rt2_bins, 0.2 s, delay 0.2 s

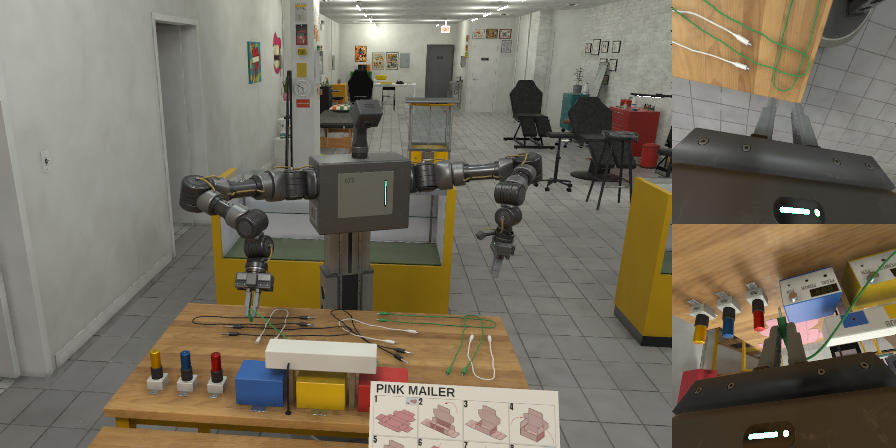R 502 -472 191, 55 -22 -80, 36 93 0, 10. L 419 387 203, -4 -13 -99, -94 34 0, 23. Base. Camera 2037 -610 943, -92 24 -30, 25 97 0

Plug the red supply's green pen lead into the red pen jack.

0 143 106 130 116 106 113 255 128 128 128 128 128 128 203 128 128 128
